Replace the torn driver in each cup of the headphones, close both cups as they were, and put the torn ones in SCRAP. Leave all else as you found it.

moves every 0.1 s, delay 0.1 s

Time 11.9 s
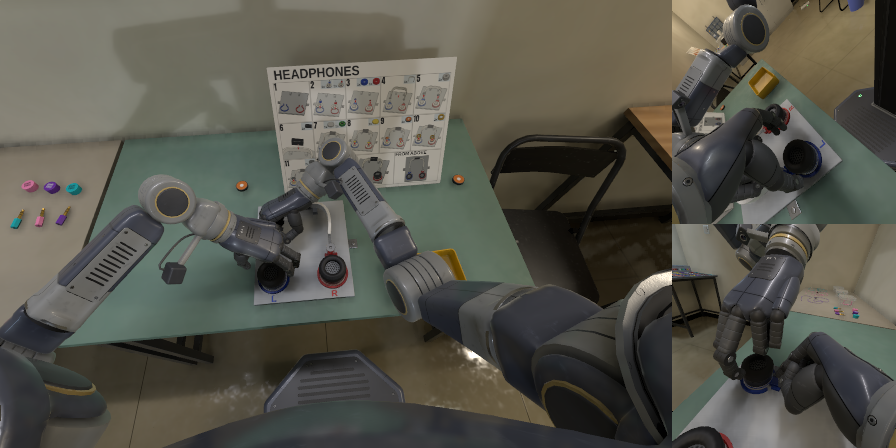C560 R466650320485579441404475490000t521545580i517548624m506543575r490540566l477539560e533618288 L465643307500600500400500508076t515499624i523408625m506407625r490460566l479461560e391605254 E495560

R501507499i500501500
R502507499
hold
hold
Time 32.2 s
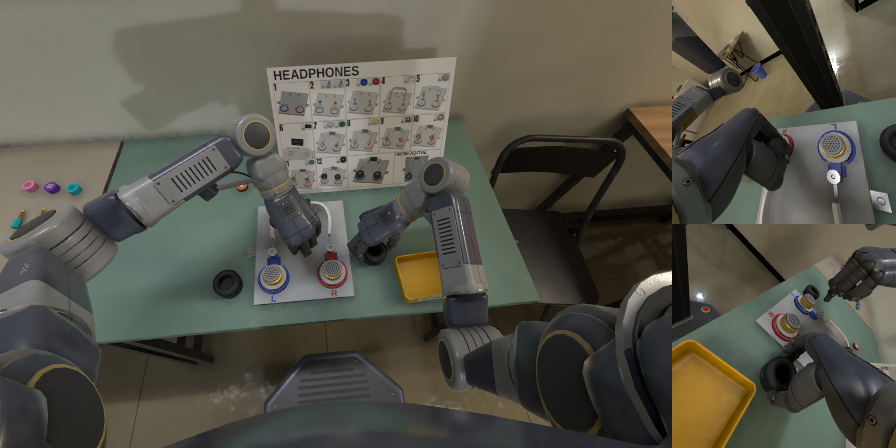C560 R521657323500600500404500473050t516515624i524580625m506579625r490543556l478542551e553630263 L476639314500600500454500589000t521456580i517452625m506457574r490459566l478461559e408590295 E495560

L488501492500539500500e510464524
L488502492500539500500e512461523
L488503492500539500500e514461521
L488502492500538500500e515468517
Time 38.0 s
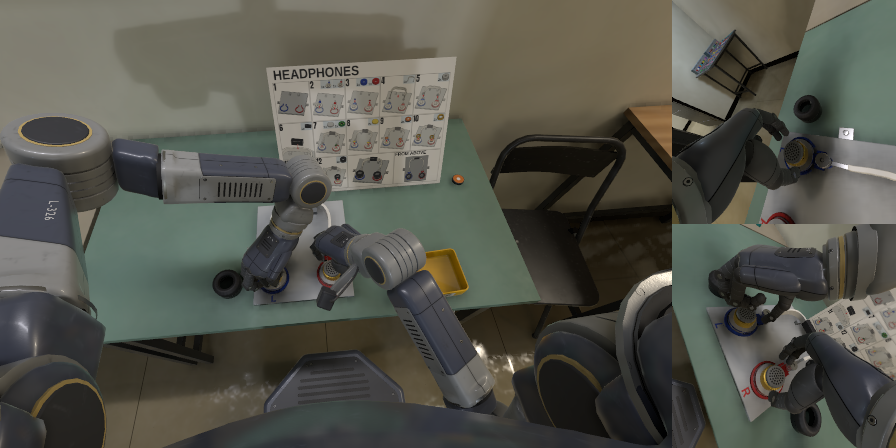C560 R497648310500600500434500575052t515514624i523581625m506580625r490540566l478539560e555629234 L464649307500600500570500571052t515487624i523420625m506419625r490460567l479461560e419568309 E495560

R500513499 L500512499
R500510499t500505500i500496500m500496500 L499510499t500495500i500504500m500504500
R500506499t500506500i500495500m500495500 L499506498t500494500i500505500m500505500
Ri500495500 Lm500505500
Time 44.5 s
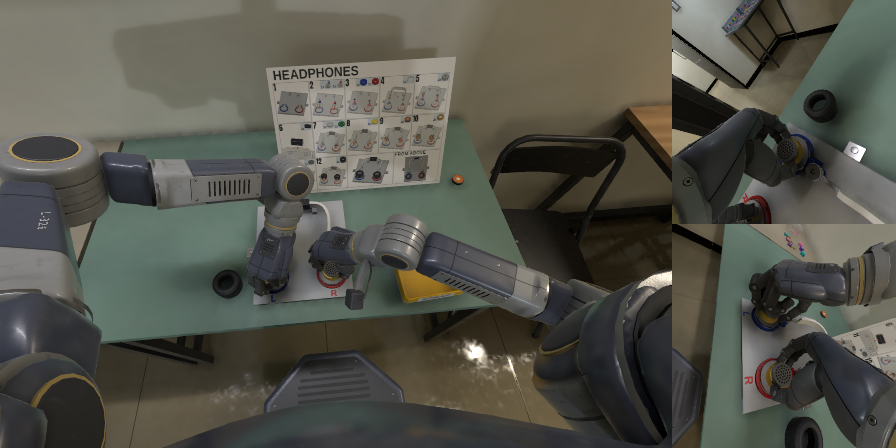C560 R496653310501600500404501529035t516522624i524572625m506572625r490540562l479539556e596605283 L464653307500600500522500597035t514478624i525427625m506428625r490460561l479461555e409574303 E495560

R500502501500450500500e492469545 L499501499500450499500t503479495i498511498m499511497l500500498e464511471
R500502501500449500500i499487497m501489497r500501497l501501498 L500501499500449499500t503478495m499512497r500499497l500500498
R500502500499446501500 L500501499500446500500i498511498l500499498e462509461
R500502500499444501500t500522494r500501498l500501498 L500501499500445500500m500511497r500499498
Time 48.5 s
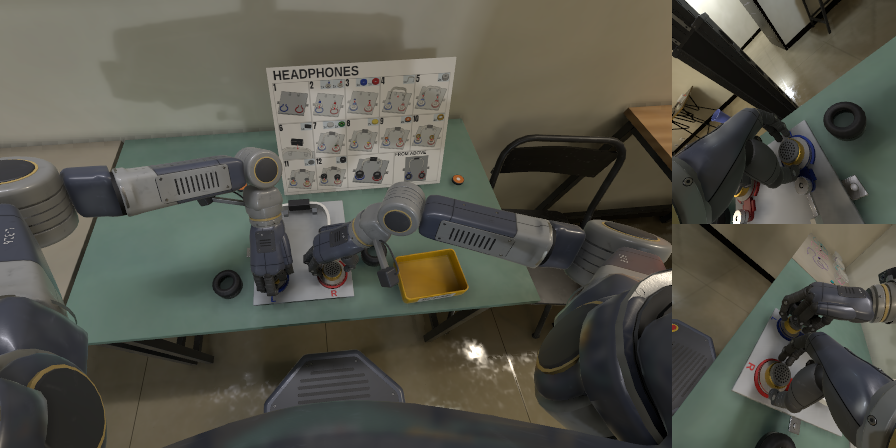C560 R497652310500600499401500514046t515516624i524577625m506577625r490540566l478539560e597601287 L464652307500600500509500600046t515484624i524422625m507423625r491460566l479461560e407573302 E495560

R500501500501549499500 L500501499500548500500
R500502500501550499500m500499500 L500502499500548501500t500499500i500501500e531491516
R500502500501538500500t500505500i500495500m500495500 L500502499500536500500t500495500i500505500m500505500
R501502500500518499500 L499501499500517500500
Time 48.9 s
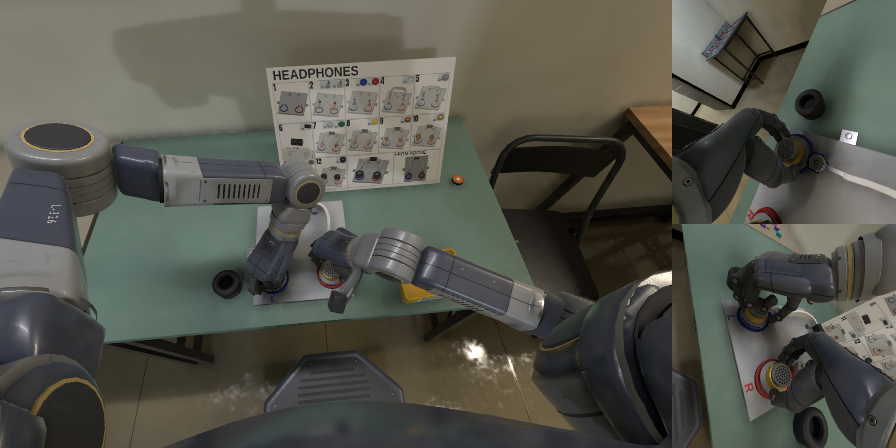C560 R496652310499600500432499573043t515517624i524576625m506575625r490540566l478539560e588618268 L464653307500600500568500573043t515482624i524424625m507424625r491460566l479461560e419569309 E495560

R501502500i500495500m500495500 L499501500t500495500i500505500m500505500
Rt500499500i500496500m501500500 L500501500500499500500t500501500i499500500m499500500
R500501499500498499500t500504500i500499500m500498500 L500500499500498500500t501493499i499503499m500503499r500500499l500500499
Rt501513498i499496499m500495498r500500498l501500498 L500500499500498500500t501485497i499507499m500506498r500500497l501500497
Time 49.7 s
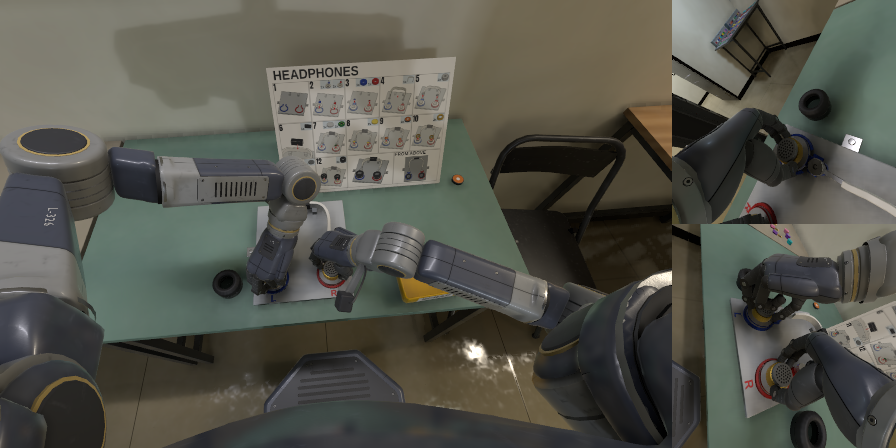C560 R496653310500600500409500541035t516522624i524572625m506572625r490540563l479540556e595608279 L464653307500600500535500594035t515478624i524427625m506428625r490460562l479461556e413572306 E495560

R500501500500452500500t500518496r500500497l500500498e507454552 L499501499500453500500r500500497l500500498e467510479
R500501500500453500500r500500497l500500498 L499501499501453500500r500499497l500500498
R500501500500453500500 L499501499501453500500e465508471
R500501500500450500500r500501497l500501498 L499501499500451499500i498510498r500499498l500499498
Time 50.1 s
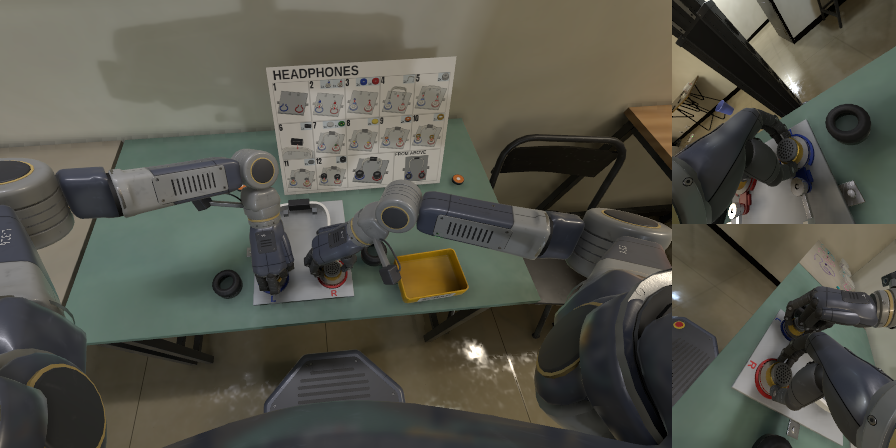C560 R497653310501600501404501473035t516522624i524572625m506572625r490540559l479540554e594592299 L464653307500600500465500594035t514478624i524428625m506429625r490459558l479461553e399576295 E495560

R500501500499446500500 L500501499500447499500e463508459
R500501500499444500500 L500501499501445500500
R500501500500443501500m500490498r500501499l500501498 L500501499501444500500t503480495r500499499l500499499e468502453
R500501499500446501500 L500501499500447500500
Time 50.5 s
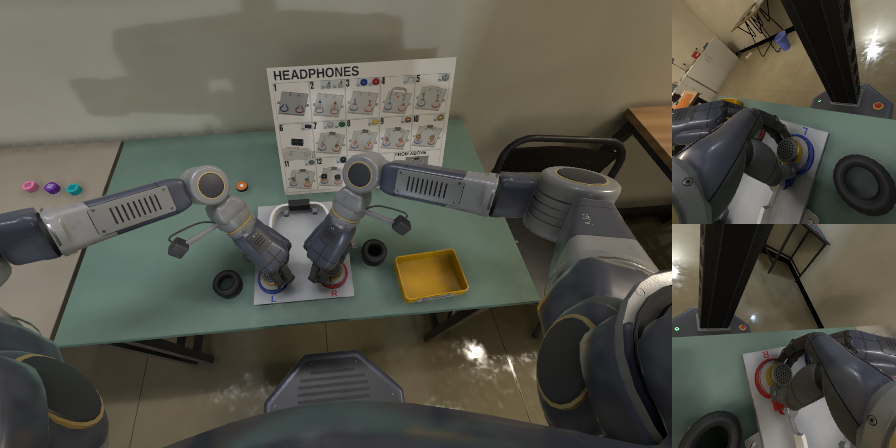C560 R497653310500600500454500411035t516521624i524572625m506572625r490541557l478541552e577588312 L464653307500600500408500539035t515479624i524428625m506429625r490458557l478459552e384578276 E495560

R500501499500452500500 L500501499500452500500e480493466
R500501499500456499500t500519495r499501499 L500502499501456500500
R500501499500459499500e459488512 L500502498501460500500e490506470
R500501499500461500500 L500501498500463500500e496523465
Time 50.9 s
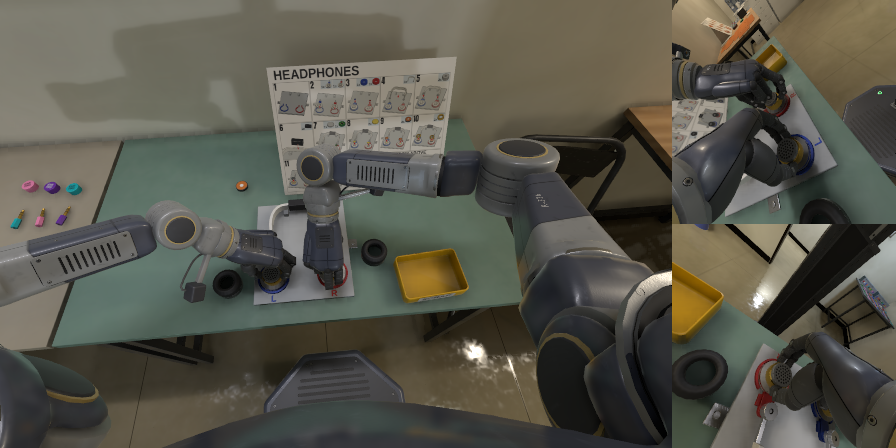C560 R497653310500600500519500402035t516521624i524571625m506571625r490542556l478542551e559583319 L464653307500600500404500473035t515479624i524428625m506429625r490458556l478459551e377576263 E495560

R500501499500462500500 L501502497500464500500
R500501499500461500500 L502502497500462501500e515554451
R500501499500459500500 L501502498500459501500
R500501499500463500500t500513497i499494499m500494498r500501500e475489502 L501501499501463501500t502487498i499506499m500506499r500499500
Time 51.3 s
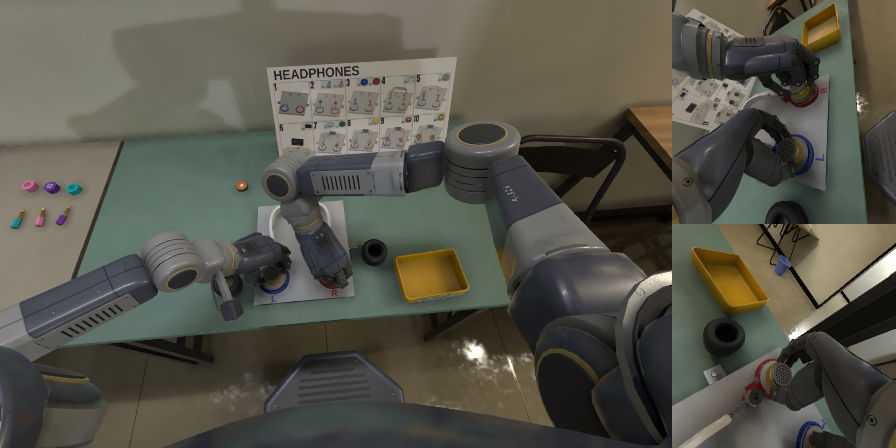C560 R497653310500600500570500429035t516521624i524571625m506572625r490542556l478542551e546579321 L464653307501600499434500425035t514478624i524428625m506429625r490458556l478459551e383597242 E495560

R500501499500478500500t500503500i500499500m500498500r500501500 L501501500501478501500t501497500i500502500m500502500r500499500
R500501499500492500500t500499500i500501500m500501500r500499500 L501501500t500501500i500499500m500499500r500501500
Rt499498500i500502500m500502500r500499500 Lt500502500i500497500m500497500r500501500
R500500499501506500500t499497500i500503500m500504500 L501500499500506501500t501503500i500496500m500496500
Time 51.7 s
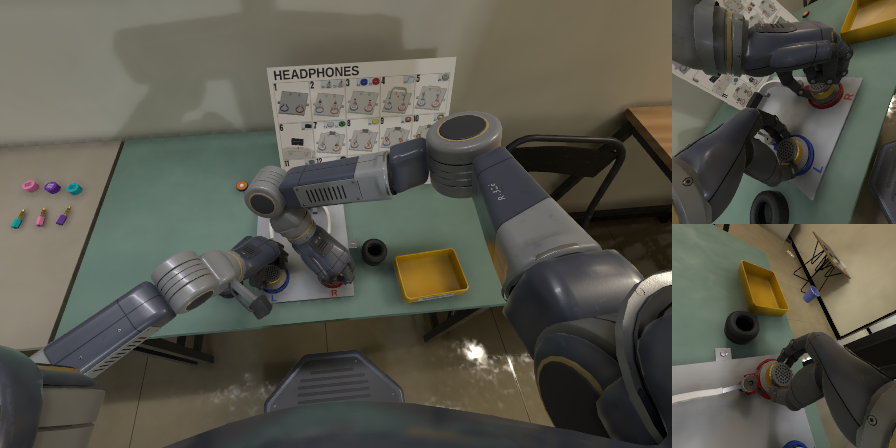C560 R497653310500600499583499444039t516519624i524573625m506573625r490542556l478542551e542577321 L464653307500600500450500413040t514481624i524426625m506427625r491458556l478459551e389605236 E495560

R501499499501522500500t499497500i500503500 L501499498500522501500i500496500
R501498499500535500500e522507499 L501498498500536501500i500498500m500498500
R501498500500539501500m500501500r500499502l500499501 L501497499500540500500r500500503l500500502
R501498500500537501500m500501500r500497503l501498505 L501497500500538499500m500499500e484439554
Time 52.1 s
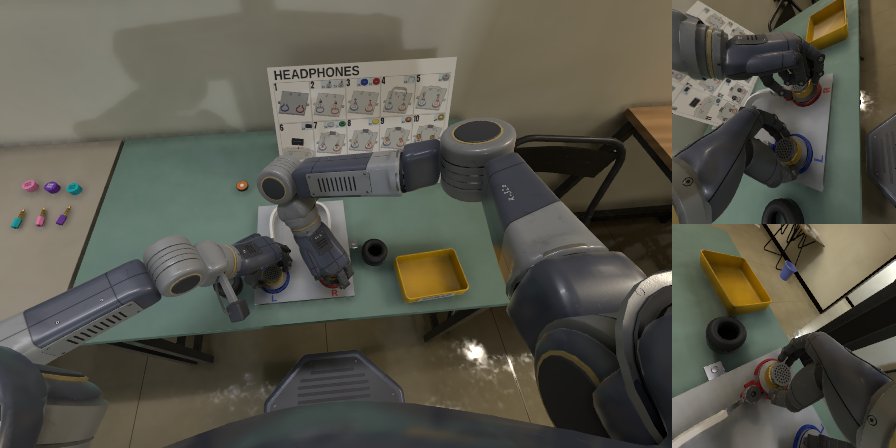C560 R497652310500600500551500414045t516516624i524576625m506576625r490541557l478541551e551580321 L464653307499600499418499443045t515483624i524423625m506424625r491458557l478459551e378585252 E495560

R502498499500535500500i500501500r500499506l500499504 L501497501500536500500r500501504l500501503
R501498498500536500500r500500504l501498504e531509493 L501497500501536500500r500501505l500500503e504482530
R501498498500539500500r500500503l501499504 L502497499500539499500l501502505e510513516
R501499499500542500500r500500502l501499504 L502499498500542499500r499501504l501501504
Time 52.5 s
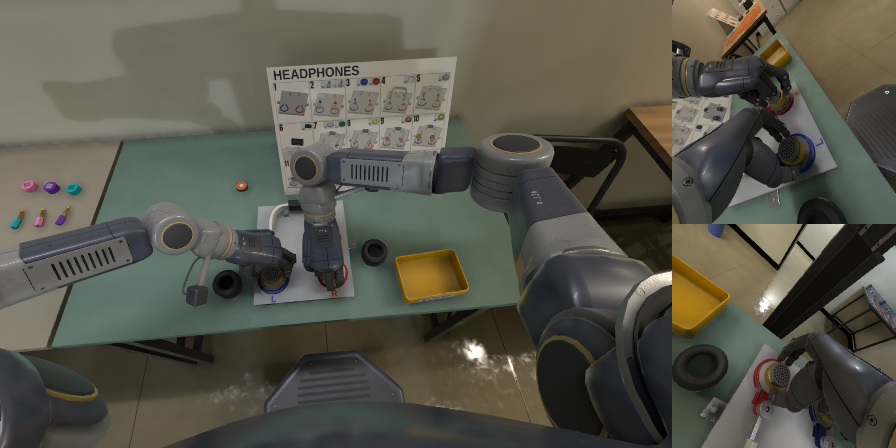C560 R497652310500600500497500400046t516516624i524577625m506577625r490540562l479539557e564584318 L464652307499600500400499495045t515483624i524423625m506423625r491459563l478460556e378577266 E495560

R501500499500547501500r500500502e544512481 L502499498500547499500r499500502l501501503
R501500499500552501500r500500502 L501500499500553500500r500500502l500500502
R502500500500555500500r500500502 L502500499500556500500e532498550
R502500499500556500500 L501500499500556500500r500500501
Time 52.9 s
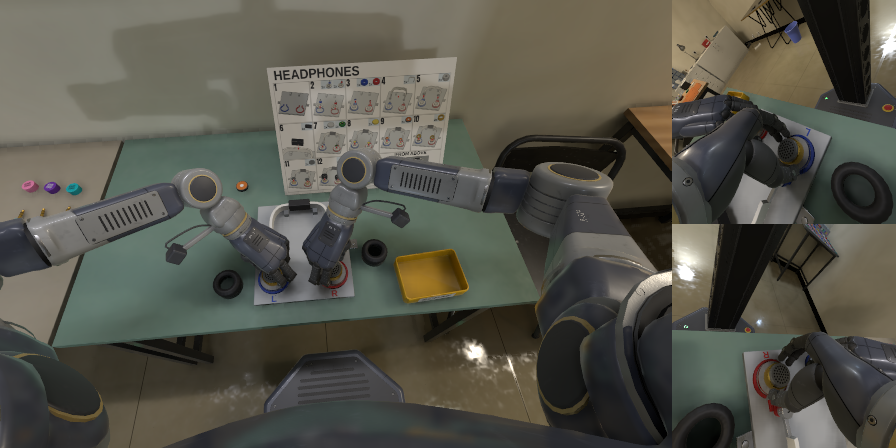C560 R497652310500600500429500430046t516516624i524577625m506577625r490540565l479539559e585590307 L464652307500600500425500566045t515483624i524423625m506423625r490460566l479461559e389579283 E495560

R501499498500553500500e536506470 L500499499500553500500e537491543
R500499498500548500500 L500499498500548501500
R500500499500545500500 L500500499500545501500e534491530
R499500498500545500500e510524468 L499501499500545500500e534486528
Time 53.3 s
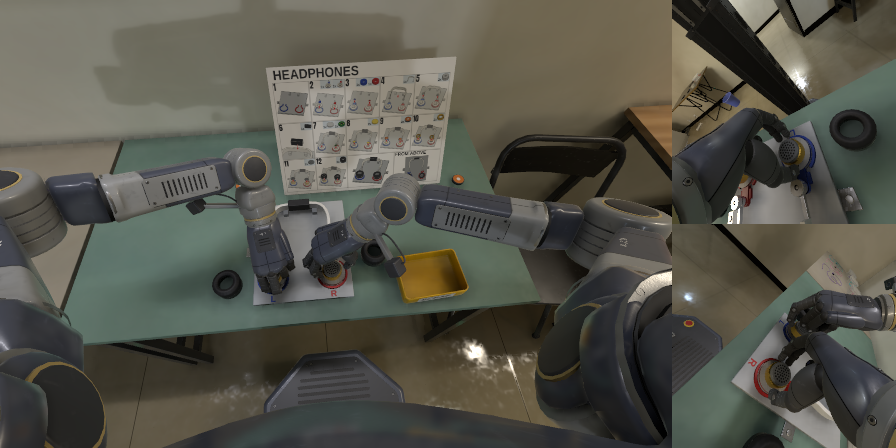C560 R497652310500600500400500497046t516516624i524577625m506577625r490540565l479539559e597593295 L464652307500600500490500600045t515483624i524423625m506423625r490460566l478461560e403575299 E495560

R499501498500545500500 L499501499500545500500e534484525
R500502499500546500500 L500501499501546500500
R500502500501548499500 L500502499501547500500e531491516
R500501501501541499500t499505500i500495500m500495500 L500502499500539500500t500495500i500505500m500505500
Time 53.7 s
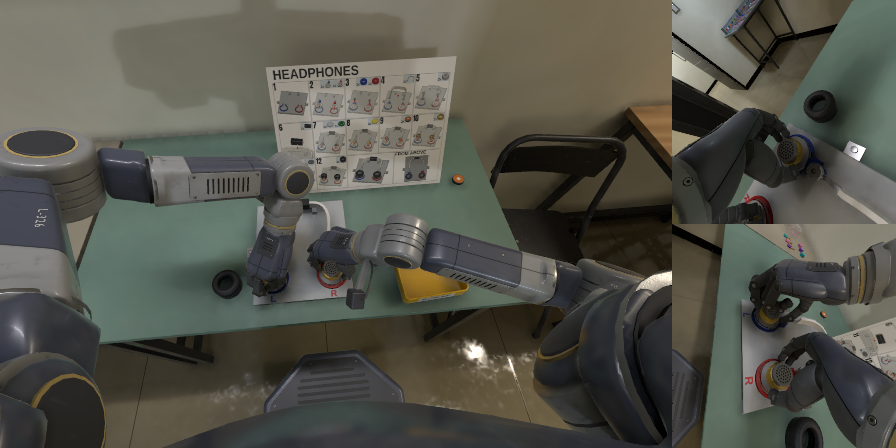C560 R496652310500600500421500561046t516516624i524577625m506577625r490540565l479539559e593612275 L464652307500600500557500582045t515483624i524423625m506423625r490460566l478461560e417569308 E495560

R500501501501522499500 L500502499500521500500
R500502500500506499500t500505500i500495500m500495500 Lt500495500i500505500m500505500
Rt500499500i500495500m500500499 Lt500500499i500501500m499500500
Rt500502500i499499500m500498500 L500500500500498500500t501493498i499503499m500503499r500500499l500500499
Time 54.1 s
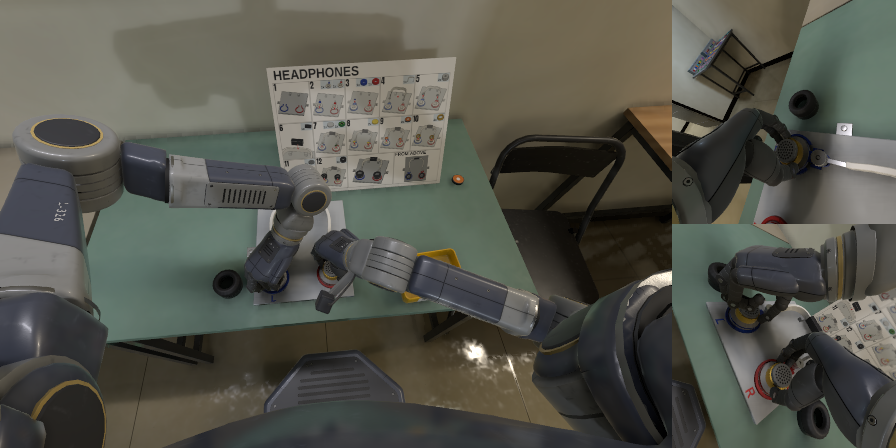C560 R496653310500600500434500575038t515519624i524572625m506573625r490540565l479539559e588617270 L464653307500600500571500570039t515480624i524427626m506427625r490460566l478461560e420569309 E495560

R501501499500498499500t501511498i499497499m500495498r500501499l500501499 Lt501485497i499507499m500506498r500500497l501500497
Rt501519496i499493498m500491498r500500497l500500497 L500500499500498500500t502480496i499510498m500510497
Rt501521495i499491498m500490497r500500497l501500497 Lr500500497l501499497
Ri499490498r500500497l501500497 Lt502481496i499510498m500510497r500500497
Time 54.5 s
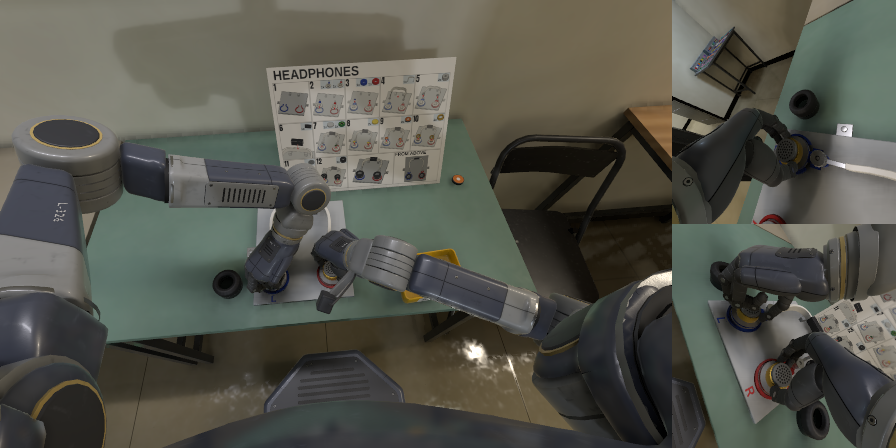C560 R497653310500600500433500574036t516521624i524572625m506572625r490540563l479539557e589617271 L464653307500600500569500572036t515478624i524427625m506428625r490460563l479461556e420569309 E495560

Rm500490497r500500497 Ll500500498
Rr500500497l500500498 Lr500500497l500500498
R500501499500490500500r500500497l500500498 L499500499500491500500
R500502499500471500500 L499500499500471500500r500499497l500499498e485505493
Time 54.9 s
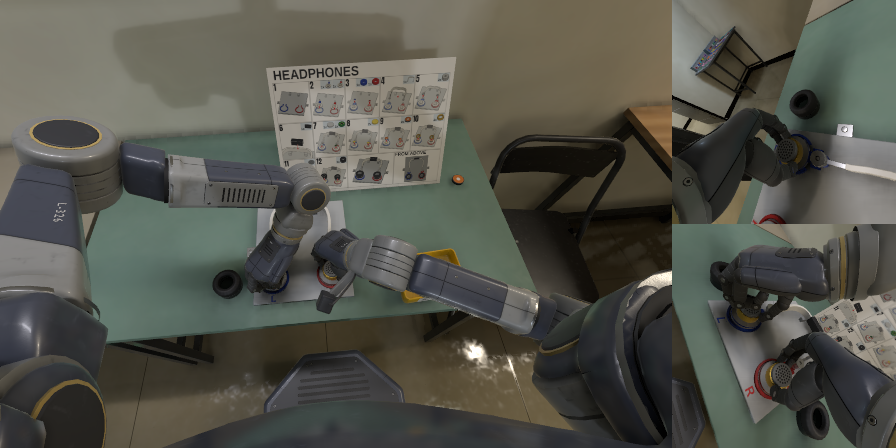C560 R496653310500600500429500570035t515521624i524571625m507572625r490540559l479539554e590615272 L464653307500600500566500576035t515478624i524428625m506428625r490460560l479460554e419570309 E495560

R501502499500456500500r500501498l500501498e527456544 L500501499500457500500
R501502499500453500500 L500501500500454500500
R501502500500456500500 L499501499500455500500r500499498l500499498e470510481
R501502500500457500500r500501499l500501499e496458542 L499501499500456500500
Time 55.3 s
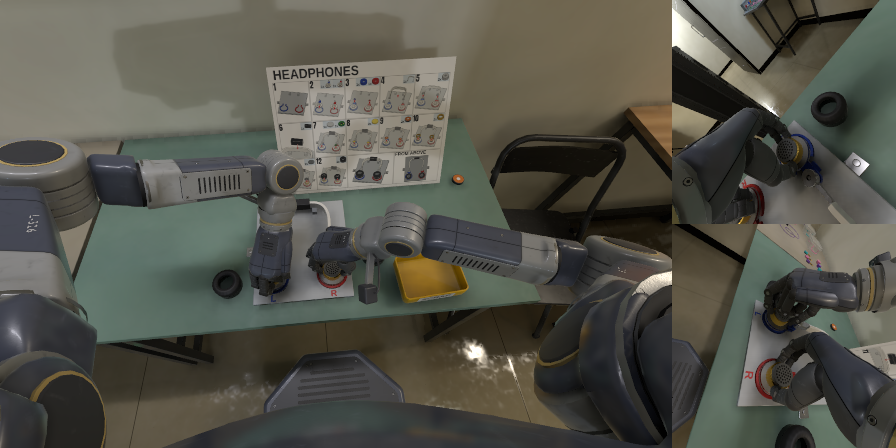C560 R497653310501600500401501513035t515521624i524571625m507572625r490541558l479540552e598595293 L464653307500600500506500600035t514478624i524428625m506428625r490459557l478459552e407573302 E495560

R500501501500457501500 L500501499500457500500
R500501501500455501500 L500501499500456500500t504480495r499498499e468508472
R500502500500451500500r499501499l500501499 L499501499500452500500
R500502500500446500500 L499501499500447500500e463508457
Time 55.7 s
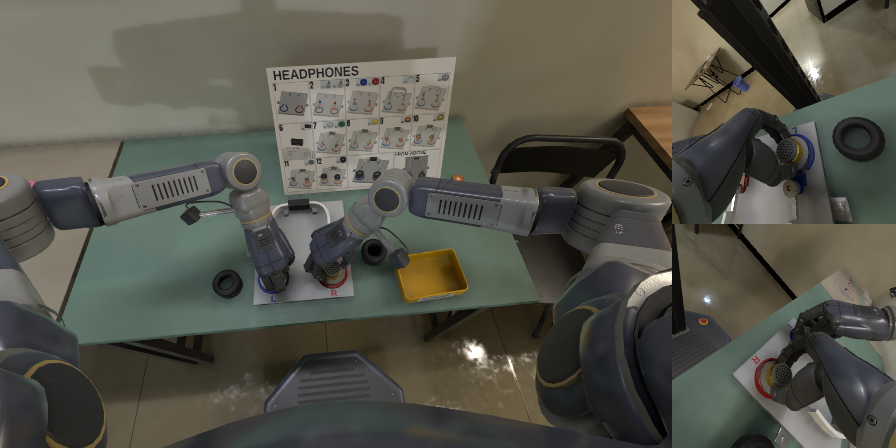C560 R497653310500600501415501448035t515521624i524571625m507572625r490542557l478541551e589587306 L464653307499600500442500581036t515478624i524428625m506428625r490457556l478458551e393576290 E495560

R500501499499443500500 L499501499500444499500e465505453
R499501499499444500500 L499501498501444499500
R499501499500448500500 L500501498501449500500
R500501499500453500500e454490517 L500501499500454500500e483492470
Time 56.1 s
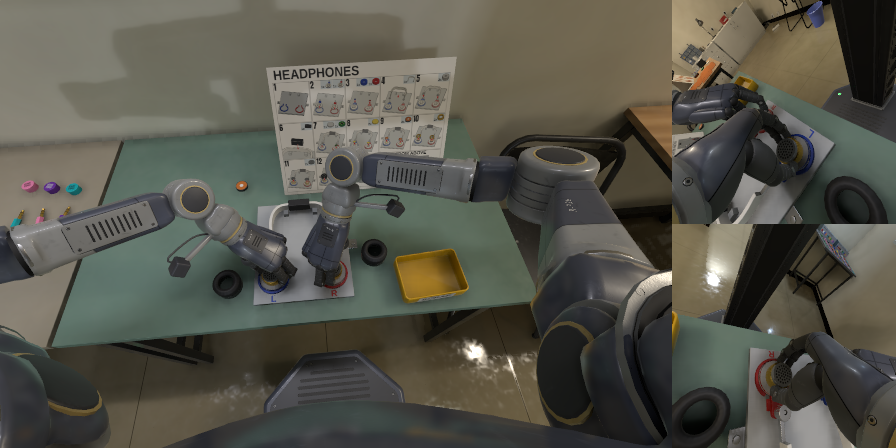C560 R497653310500600500479501402035t515521624i524571625m507572625r490542556l478542551e569584317 L464653307499600500401499513035t516478624i524428625m506428625r490457556l478458551e380577270 E495560

R500501499499457500500 L500502498500458500500e488495474
R500502499499460500500 L500502498500461500500e493511470
R500502499500462500500 L501501498500463500500e498528464
R500501498500462500500 L501502497500463500500t501481496i498511498
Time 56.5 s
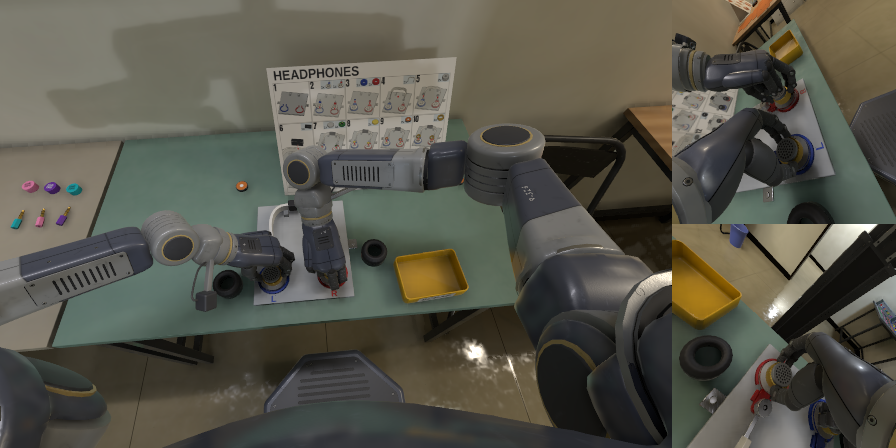C560 R497653310500600500538500408035t516521624i524571625m507572625r490542556l478542551e553580321 L464653307500600499411499455035t516478624i524427625m506428625r490457556l478458551e377581257 E495560

R500501498500460500500e469490503 L501502498501461500500
R500502499500459500500t500518496m499490497r500501500 L501502498501459501500t502482496i498510498m500509498
R500501499500468500500t500509499i499496500m500495499 L501501499500468501500t501491498i500505499m500504499
R500501499500484500500t500499500i500501500m501500500r500499500 L501501500500484501500t501500500i501500500m501500500
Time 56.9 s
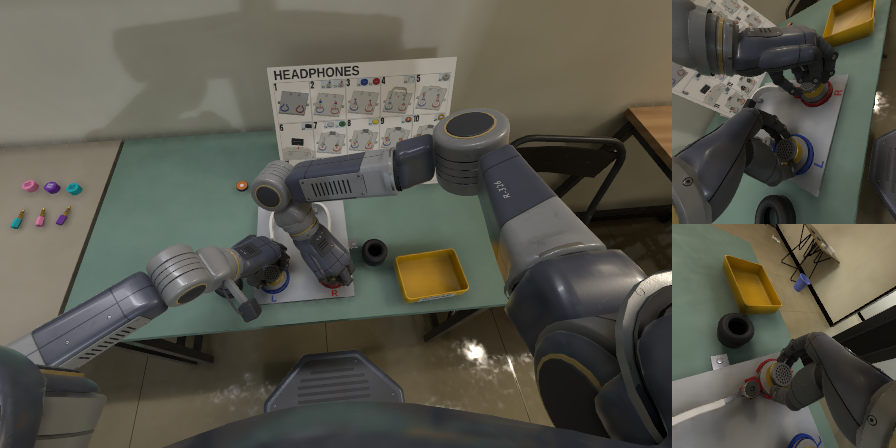C560 R497653311500600500580500441036t516521624i524572625m506572625r490543556l478542551e543576322 L464653307500600500447500415036t514479624i524428625m506428625r490457556l478458551e387603238 E495560

Rt500498500i500501500m500502500r500499500 L501501500t501501500i500498500m500499500
R500501499499500500500t500497500i500503500m500503500 L501500500500501500500t501502500i500496500m500497500
R500500499500512500500t500497500i500503500m500503500 L501500499500513500500t501502500i500496500m500496500
R500498498500528500500e515504500 L501499498500529501500m500497500
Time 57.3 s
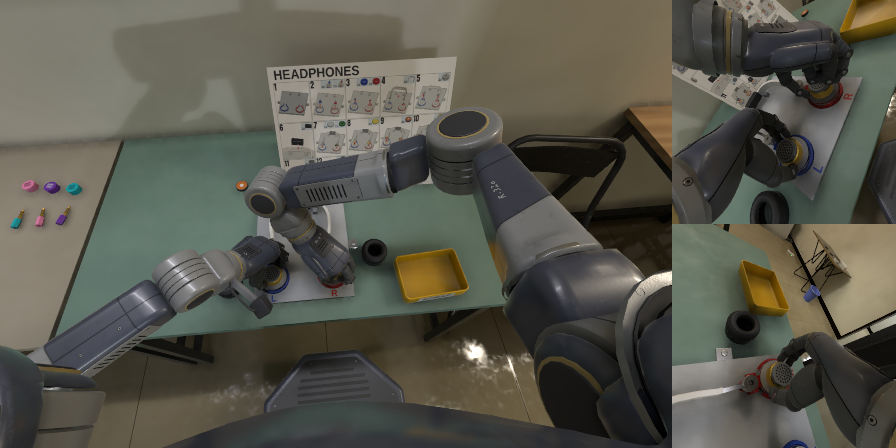C560 R497653310500600500579500438042t516518624i524575625m507575625r490542556l478542551e543576322 L464653307500600499444500417043t515482624i524424625m507425625r490457556l478458551e386602239 E495560

R501498499500538500500r500500501l500500501 L501498498500539500500t500501500r500501501l500500501e469442548
R501498500500539500500t499500500i500501500m500501500r500500503l500498504 L501497500501539499500t500501500r500502504l500501504
R502498499500537501500t499500500r500499503l500499503 L501497501501536500500t500501500i499500500r500501503l500501503
R502497499500535501500r500499506l501498505e531507495 L501497500500535500500m500499500r500502506l501502505e500464540
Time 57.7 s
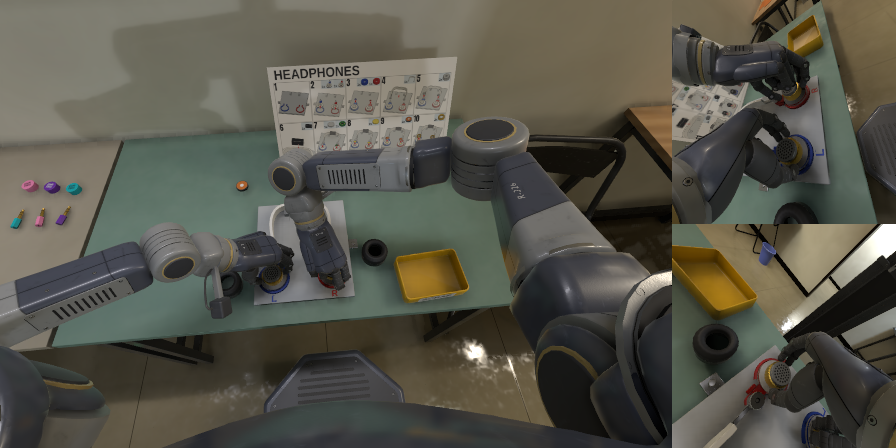C560 R497652310500600500533500406045t515517624i524577625m507577625r490541559l478540554e555580320 L464652307499600500408499460045t515483624i524423625m507423625r490458559l478459554e377577260 E495560

R501498499500537500500r500499505l500500503 L501497499500537500500l501501503e507496523
R501499499500540500500r500500504l500500503 L502498498500541499500r500500504l500500503e511517516
R501500498500543500500r500500502l501500502 L502499497500544499500r500500502l500500502
R501500499500549500500r500500502e546511480 L501499498500549500500r500500502
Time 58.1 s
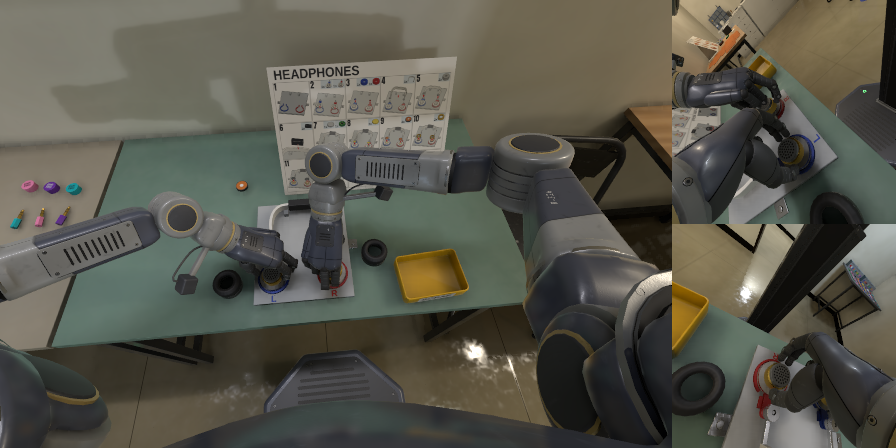C560 R497652310500600500474500403045t515517624i524577625m507577625r490540564l478540558e571584316 L464652307500600500402500519046t515483624i523423625m507423625r490459564l478460558e381579270 E495560

R501500500500554500500 L501500499500554500500r500500502l501500501
R502500500501555500500l500500501e548507471 L502500500500556500500l501500501e534496550
R501499499501554500500r500500501 L501500499500555500500r500500501
R500499498500549501500l500499501e532501476 L500499499500549500500e535492539
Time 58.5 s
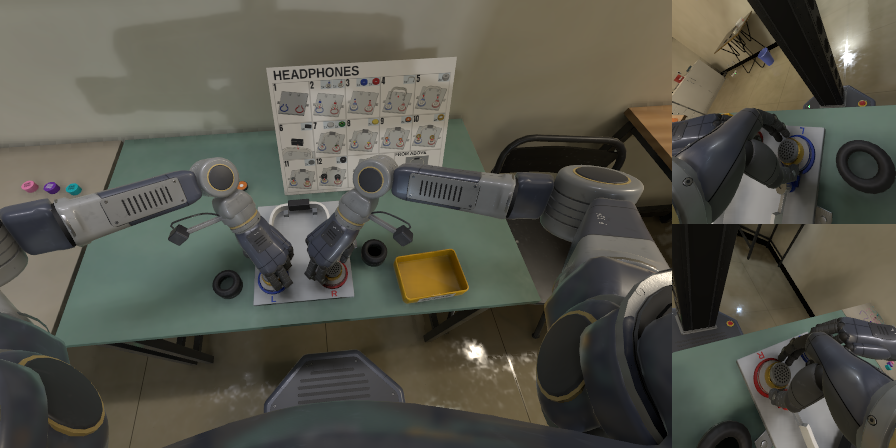C560 R497652310501600501412501453045t515517624i524577625m507577625r490540566l478540559e590587304 L464652307500600501447500585046t515483624i523423625m507423625r490459566l479460559e394578289 E495560

R500499498500543501500 L500500498500543501500
R500500498500540500500 L499500499500540501500e531492527
R499500498500540500500e510523473 L499501499500540500500e531486525
R499501499500540500500 L500501499500540500500
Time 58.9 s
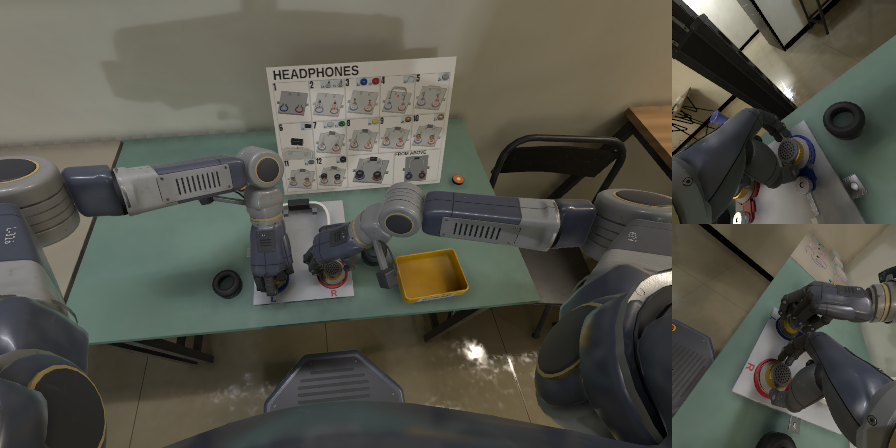C560 R497652310500600500401500513045t515517624i524577625m507577625r490540566l478539560e598591295 L464652307500600500507500600046t515483624i523423625m507423625r490460566l479460559e407573302 E495560

R500501500500542500500 L500501499500542500500e531490519
R500503500500546500500 L500502499500545500500
R500502501501543500500t500505500i499495500m499495500 L500502499501541500500t500495500i500505500m500505500e526490513
R500501500501526499500 L500502499500524500500
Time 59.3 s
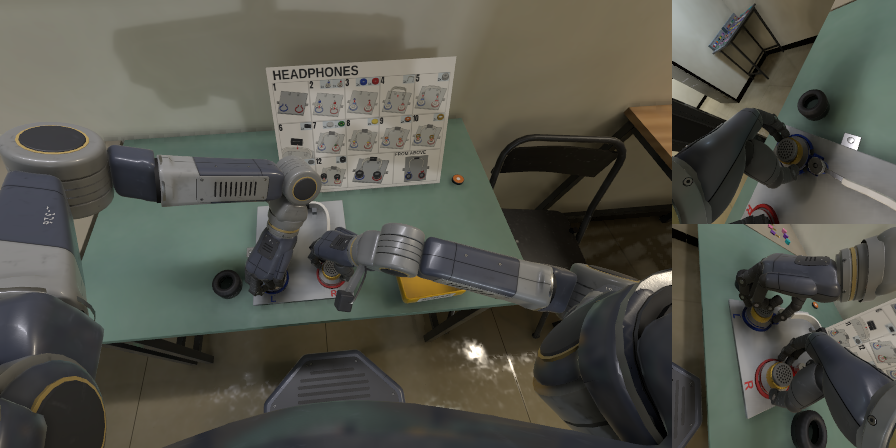C560 R496653310499600500429499570043t515518624i524576625m507576625r490540566l478539560e592613275 L464653307500600500565500576044t515482624i523424625m507424625r490460566l479460559e419569309 E495560

Ri500495500m500495500 L499501500500508500500i500505500m500505500
Rt500499500i500499500m500499500 Lt500501500i500499500m500505500
Rt501508499i500496499m500496499r500500499l501500499 L500500499500499500500t500495499i500502499m500502499
R501501500500499499500t501516497i499493499m500493498r500500497l501500497 L500500499500498500500t501486498i500506499m500504499r500500497l500500498
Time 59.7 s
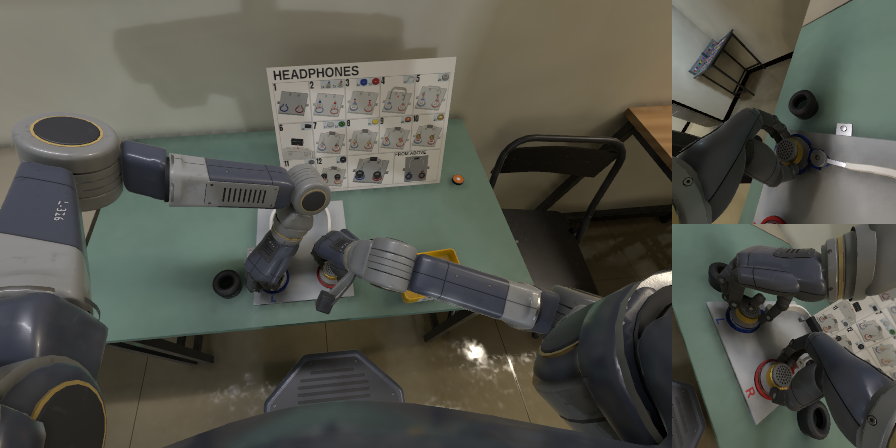C560 R496653310500600500434500575038t515519624i524572625m506573625r490540566l479539559e590615274 L464653307500600500571500571039t515481624i524426625m506428625r490460566l479460559e420568309 E495560

R501501499500492500500t501520496i499492498m500491497 L500500499500492500500t502481496i499509499m500507498
R501501499500474500500t500514497i499494499m500494498r500500497l501500497 L500500499500474500500t502486497i499506499m500505498r500500497l501500497
R500502499500458499500t500515497i499492499m500492498r500500497l501501497 L499500499500458500500r500500497e476509488
R500501499500455500500t501517496i499491498m500491497r500500497 L499500500500455500500t502486497i499507498m499506498l501499498
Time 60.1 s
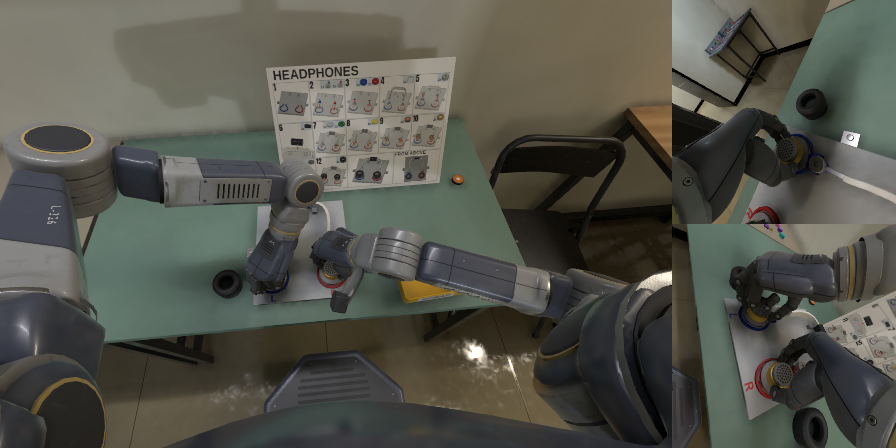C560 R496653310501600500412500548036t516522624i524572625m506573625r490540562l479539555e596604285 L464653307500600500542500591036t514479624i524427625m507428625r490460562l479460556e414571307 E495560

R500501499500458500500t501518496r500500497l500500498e507443549 L499501500500458500500t502484497i499508499m499507499r500500497l500500498
R500501500500460500500r500500497l500500498e495452542 L499500499501459500500t503482496i499510498m500509498l500500498
R500501500500460500500l500500498 L499500499501460500500r500499497l500500498
R500501500500461501500 L500500499500461500500t503481496i499511498m500510497l500499498e472507477
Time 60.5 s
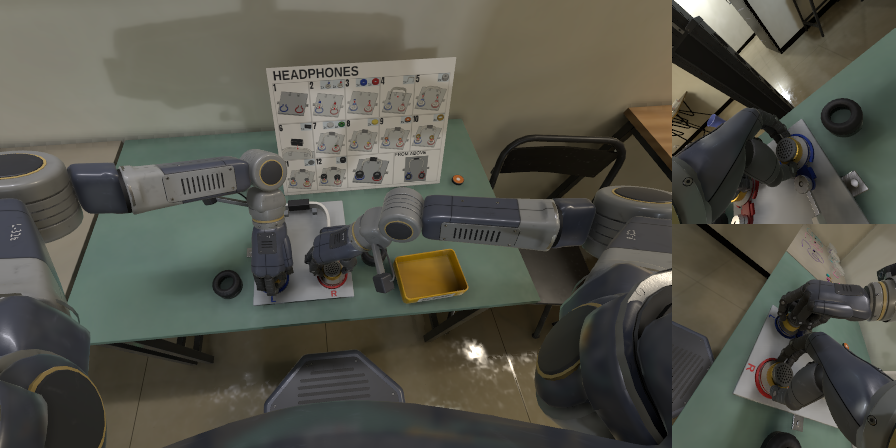C560 R497653310501600501401501489035t516522624i524572625m506573625r490540559l479540553e596583302 L464653307500600500481500598036t514478624i524427625m506428625r490460559l479460553e402575298 E495560

R500501500499458500500r500501498l500501499 L500501499500459500500r500499498l500499498
R500500500499451500500 L499501499500452500500e465505464
R499501499500445500500 L499500499501447500500t503480495m500508497r500499498l500499499
R499501499500443500500t500518496r499501499l500501499 L499501499501444500500e466503453
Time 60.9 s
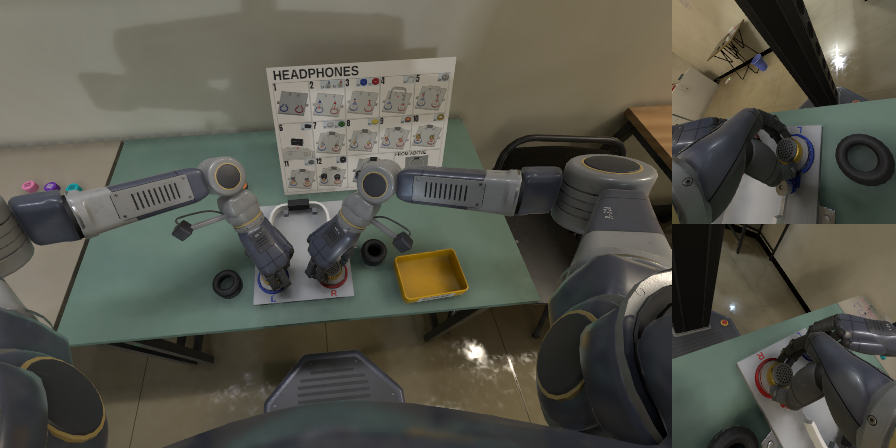C560 R497653310500600501432501427035t516521624i524571625m506572625r490541557l479541552e583583311 L464653307499600500422499562035t515479624i524428625m506429625r490458557l478459551e388577283 E495560

R499500499499445500500 L499501499500446499500
R499500499499450500500e450493519 L500500498500451499500e478495462
R499501498500454500500r500502499 L500501498501455500500
R499500498500458500500e458491510 L500501498501459501500e488500472
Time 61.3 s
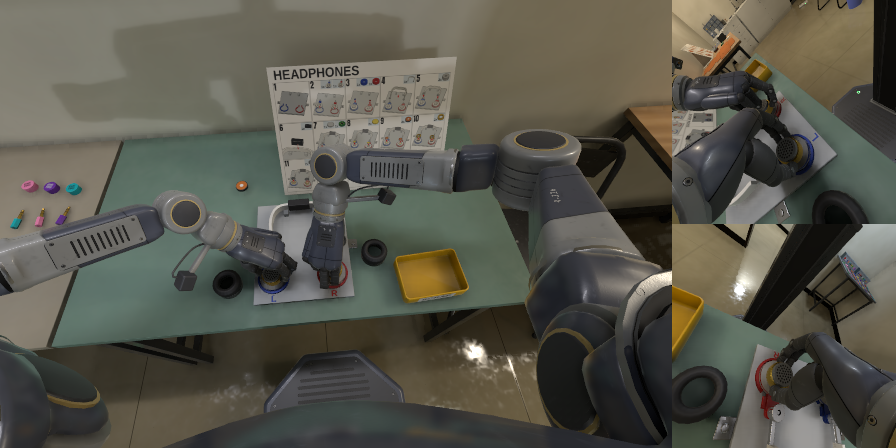C560 R497653310500600500500500400035t516521624i524571625m507572624r490542556l478541551e563580319 L464653307500600500400500492035t515479624i524428625m506429624r490458556l478458551e378575267 E495560

R500500498500461500500 L501501498500462500500e494517468
R500501499500463500500 L501501498500464500500
R499501499500462500500e467492503 L501501497500463500500e510549453
R500500498500459500500 L502501498501460501500
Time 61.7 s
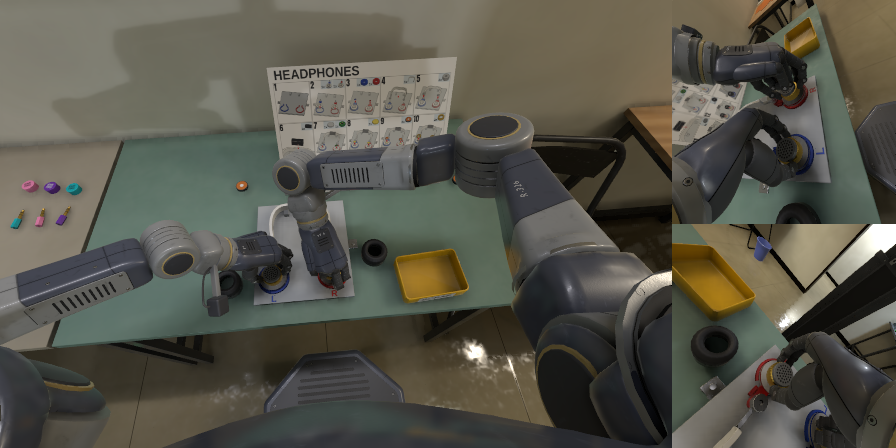C560 R497653310500600500554500416035t516522624i524572625m507573624r490543556l478541551e549576322 L464653307500600499420500440035t514478624i524428625m506428624r490458556l478458551e378587250 E495560

R500500498500460500500e471490501 L501501499501460501500
R500501498500473500500 L501500500501474501500
L501500500500490501500
hold
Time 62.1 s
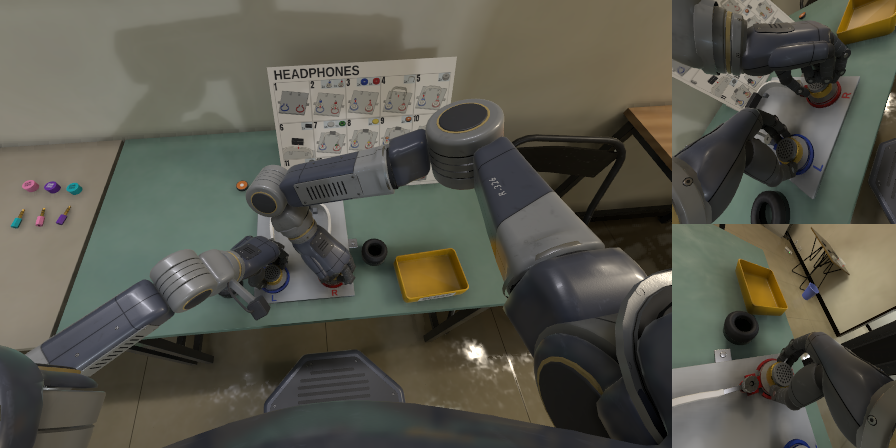C560 R497653311500600500582500443035t516522624i524572625m507573625r490543556l478541551e542573323 L464653307500600500449500414036t515479624i524428625m506429624r490458556l478458551e388604237 E495560

hold
hold
R500500499500499500500t499515497i499493499m500493499 Lt503484497i499508499m500506499r500499500
Rt500506499i499497500m500497500 L502500499500499500500t501494499i499503499m500502499
Rt500499500i500501500m500501500 L502500499500500500500t500501500i500499500m500499500r500501500
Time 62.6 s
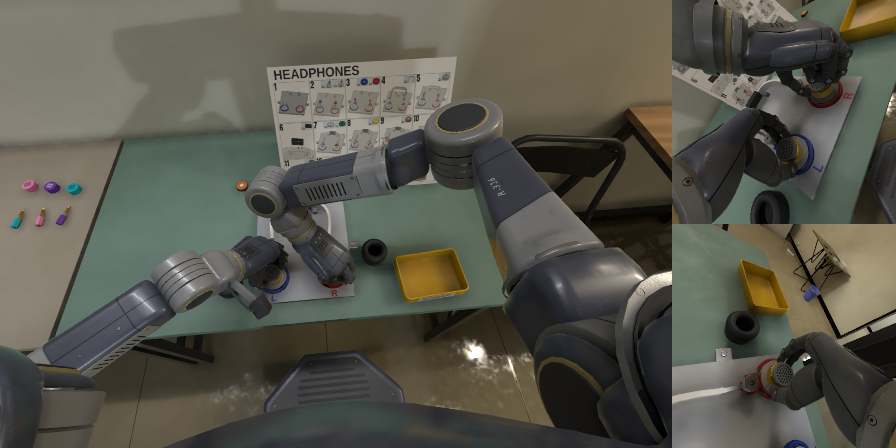C560 R497653311500600500583500444036t516522624i524572625m507573625r490543556l478541551e541573322 L464653307500600500450500414036t515479624i524428625m506429624r490457556l478458551e389604237 E495560

R501500499500503500500t500498500i500502500m500501500 L501500499500504501500t500502500i500498500m500498500r500501500
R501499499500518500500t500497500i500503500m500503500 L501500498500519501500t500502500i500497500m500497500
R501498499500533500500t500497500e521506500 L501499498500534500500t500502500i500497500m500497500
R501498499500539500500 L501497500500539500500t500502500
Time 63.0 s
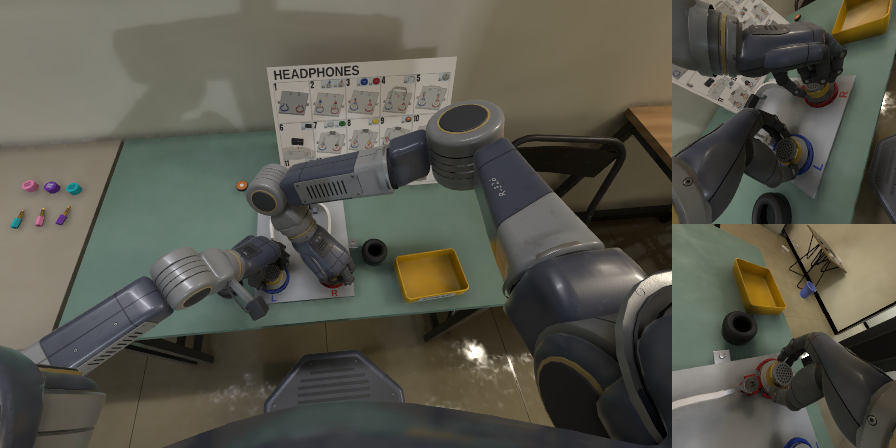C560 R497652310500600500571500430042t516519624i524575625m507576625r490543556l478541551e546575322 L464653307499600499434499425042t514482624i524425625m506425624r490458556l478458551e381594246 E495560

R501498499500538501500t500498500i500501500r500499502l500499502 L501496500500538500500e483437556
R501498499500536501500r500498506l500498505 L501497500501536499500r500500502l500501501e495451546
R501498499500536500500t499499500r500499504l500499504 L501497500501535499500i500499500m500499500r500500504l501502503e503475532
R501498499500538500500i499501500r500497504l501498503 L501498500500538500500m500499501r500501503l501503504e509507519
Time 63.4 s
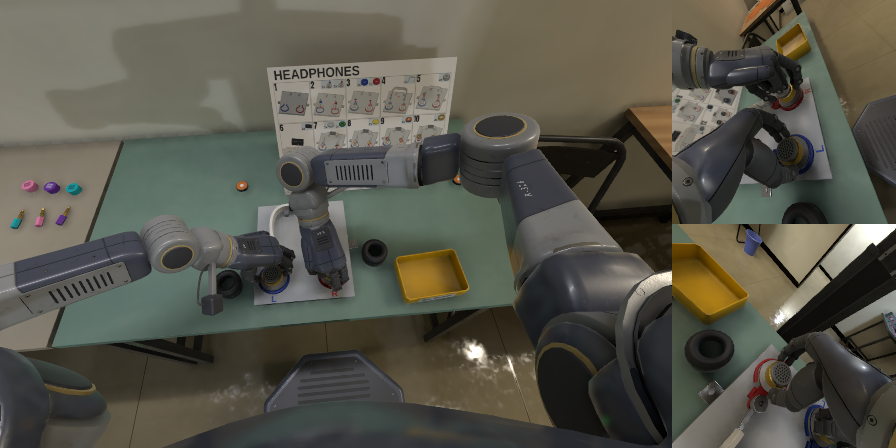C560 R497652310500600500522500402045t516517624i524576625m507577625r490541560l478540554e559579320 L464652307499600500404499471044t514483624i524424625m506424624r490458557l478459552e377573264 E495560

R501499499500541500500r500498504l501499504 L502498499500542499500r500501506l501501505
R501500499500546500500l501500504e544508485 L502499498500546499500t501500500
R501500499500551500500 L501500498500552500500r500500504l500500503
R502500500501554500500r500501502e550507475 L501500499500555500500
